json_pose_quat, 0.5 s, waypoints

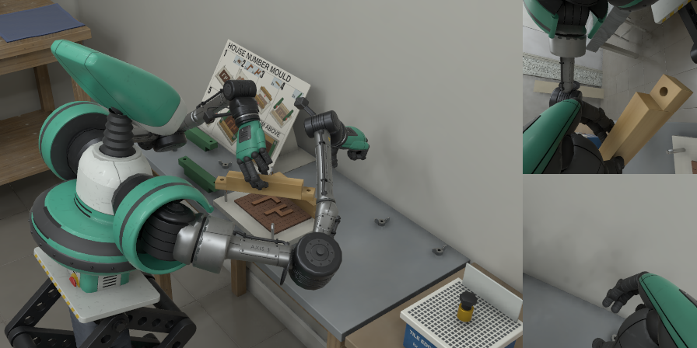R 617 -126 196, 15 25 -96, 99 -4 15, 42, tips 15 18 124, 24 75 126, 6 75 125, -10 40 66, -21 39 60. L 388 -94 203, 32 -39 -86, 77 64 -1, 23, tips 15 -29 124, 23 -66 125, 6 -66 125, -10 -42 56, -22 -41 51. Base. Camera -400 -1174 1089, 49 68 -55, 81 -59 0
{"right": {"position": [0.617, -0.126, 0.196], "rotation": [0.037, -0.708, -0.690, -0.145], "gripper": 0.042, "thumb": [0.015, 0.018, 0.124], "index": [0.024, 0.075, 0.126], "middle": [0.006, 0.075, 0.125], "ring": [-0.010, 0.040, 0.066], "little": [-0.021, 0.039, 0.060]}, "left": {"position": [0.388, -0.094, 0.203], "rotation": [0.235, 0.407, 0.875, -0.112], "gripper": 0.023, "thumb": [0.015, -0.029, 0.124], "index": [0.023, -0.066, 0.125], "middle": [0.006, -0.066, 0.125], "ring": [-0.010, -0.042, 0.056], "little": [-0.022, -0.041, 0.051]}, "base": [0.000, 0.000, 0.000]}

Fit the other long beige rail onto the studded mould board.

{"left": {"position": [0.394, -0.025, 0.163], "rotation": [0.192, 0.638, 0.726, -0.172], "gripper": 0.008, "thumb": [0.017, -0.049, 0.118], "index": [0.023, -0.055, 0.122], "middle": [0.005, -0.057, 0.121], "ring": [-0.010, -0.043, 0.056], "little": [-0.021, -0.041, 0.051]}}
